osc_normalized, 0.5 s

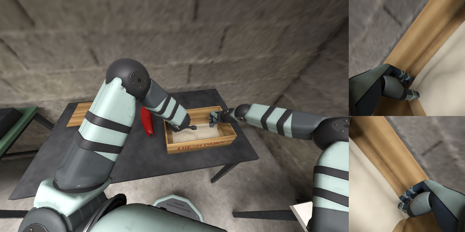R 601 -97 55, 1 -1 -100, 92 40 1, 3, tips 12 30 104, 19 44 105, 4 48 105, -12 49 104. L 511 110 54, 0 1 -100, -92 -39 -1, 28, tips 12 -18 107, 21 -57 109, 2 -62 110, -13 -60 107. Base. Camera 132 18 622, 63 16 -76, 25 -97 0

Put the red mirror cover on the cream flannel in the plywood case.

[-0.053, -0.186, 0.562, 0.000, 0.000, 0.000, 0.24, -0.001, -0.030, 0.000, -0.005, 0.039, -0.001, 0.001, 0.021, -0.002, 0.004, 0.017, -0.011, -0.037, 0.066, 0.548, -0.001, 0.003, -0.146, -1.00, -0.001, 0.047, -0.012, -0.008, -0.064, -0.018, 0.005, -0.049, -0.014, 0.014, -0.056, -0.018, 0.000, 0.000, 0.000]
